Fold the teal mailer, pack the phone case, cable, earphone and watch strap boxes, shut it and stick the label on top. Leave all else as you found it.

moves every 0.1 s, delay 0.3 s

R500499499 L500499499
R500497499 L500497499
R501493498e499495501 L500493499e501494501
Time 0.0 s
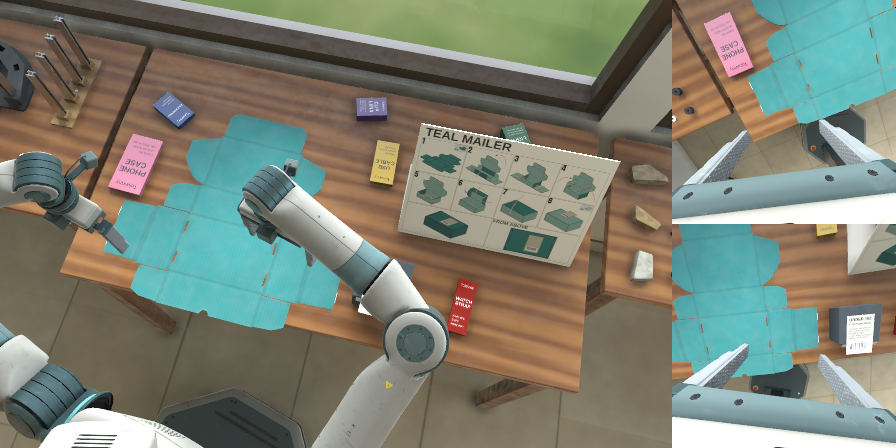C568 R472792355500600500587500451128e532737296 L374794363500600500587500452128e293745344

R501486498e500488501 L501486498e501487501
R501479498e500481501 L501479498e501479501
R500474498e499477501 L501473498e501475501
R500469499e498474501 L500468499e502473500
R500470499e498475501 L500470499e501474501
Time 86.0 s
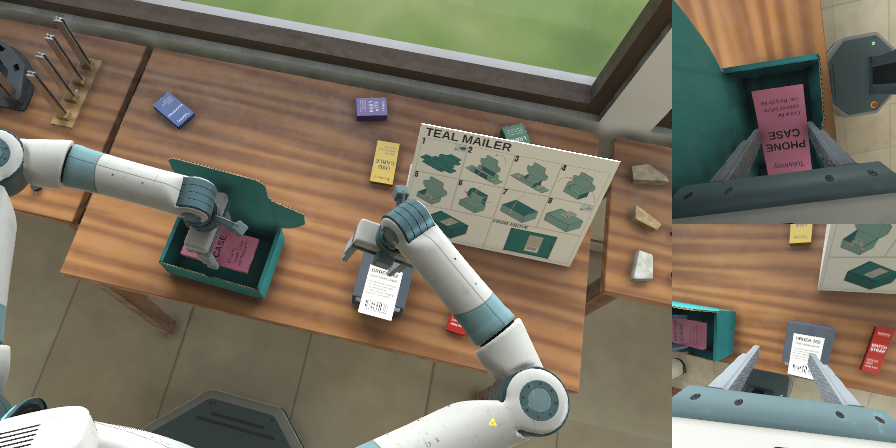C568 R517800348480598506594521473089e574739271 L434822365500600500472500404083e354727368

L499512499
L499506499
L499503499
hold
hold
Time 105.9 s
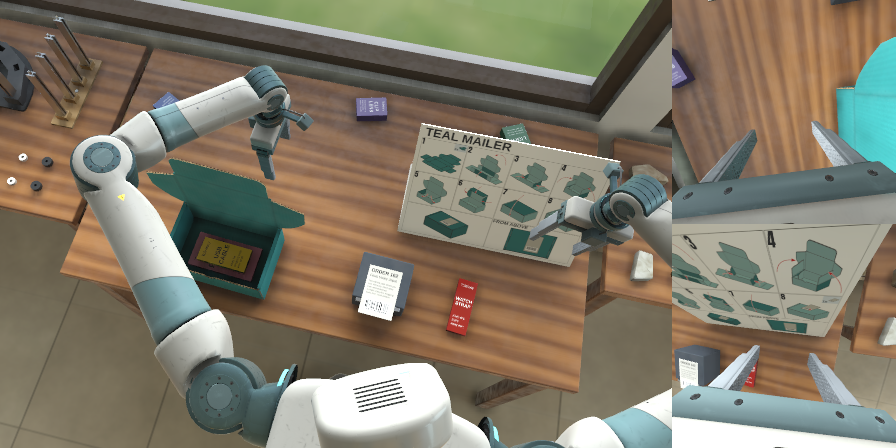C568 R617801360480598506594521473089e674739282 L466812418500600499472499404102e401726364

hold
hold
hold
L501499499
hold
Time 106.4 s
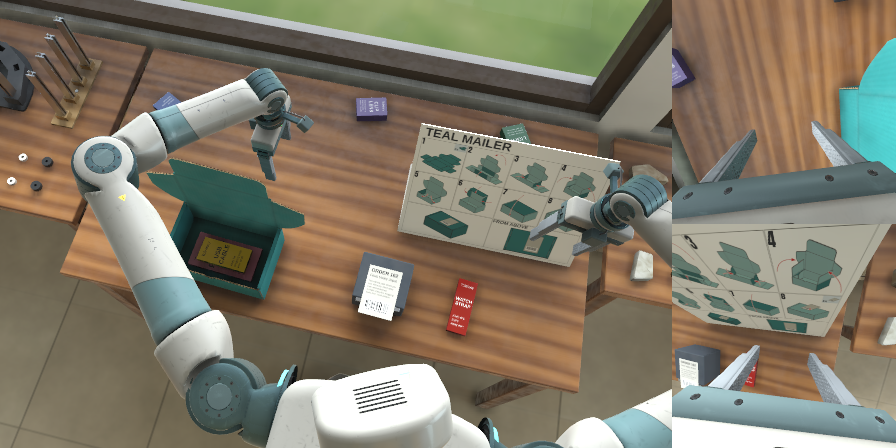C568 R617800360480598506594521473089e674739282 L466813418501600500472500404102e402727364

hold
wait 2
B500504500
B500513500
B500523499
B500533499
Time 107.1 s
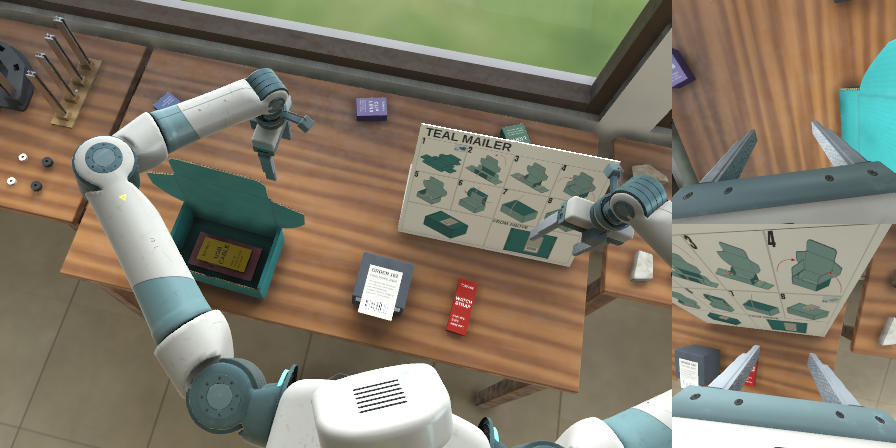C568 R617800360480598506594521473089e674739282 L466813418501600500472500404102e402727364

B499543499
B499551499
B499557498
L499499499 B499561498
B500564498
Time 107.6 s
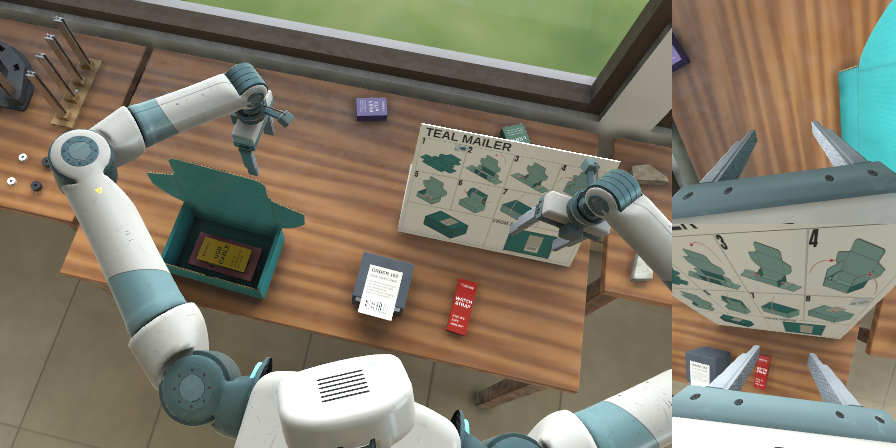C568 R606801362480598506594521473089e660738286 L456813421500600500472500404102e388727368

B500566498
B499567498
B499565498
B499561499
B499555499
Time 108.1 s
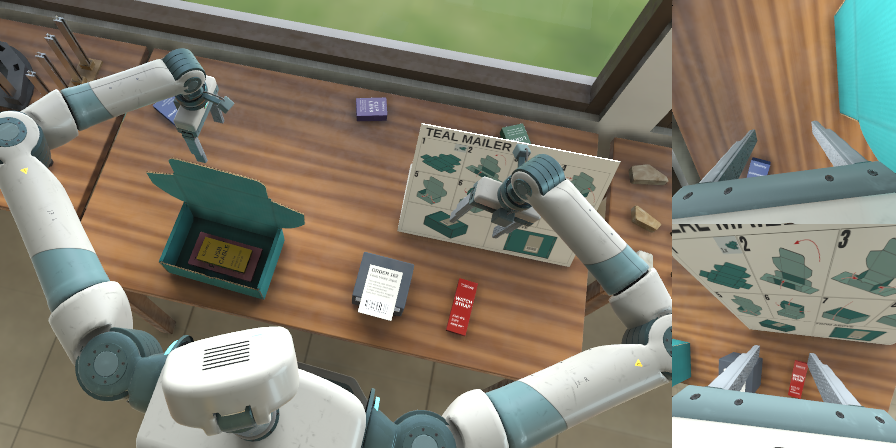C568 R571801371480598506594521472089e627739293 L421813431501600500471500404102e356727378

B500549499
B500541499
B500532499
B500522499
B500512499
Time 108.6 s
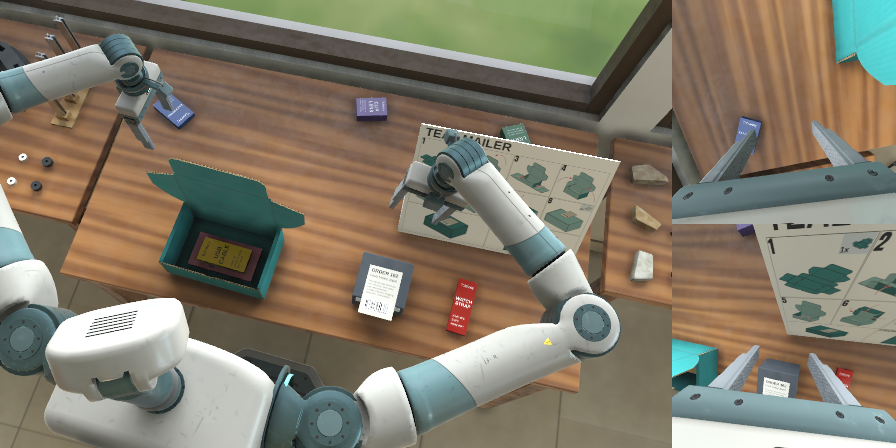C568 R540800379480598506594521471089e596739300 L390813440501600500471500404102e326727387

hold
hold
hold
hold
hold
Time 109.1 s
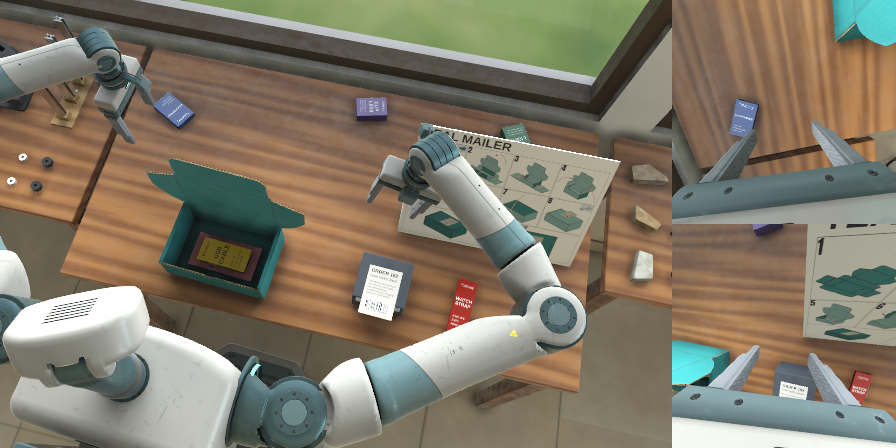C568 R530800381480598506593521471089e586739302 L381813443501600500470500404102e316727390

L507500519500510500500
L516501537500519500500
L522504548500524500500
L520508546501523500500e547511522
L516513538501519500500e543512518
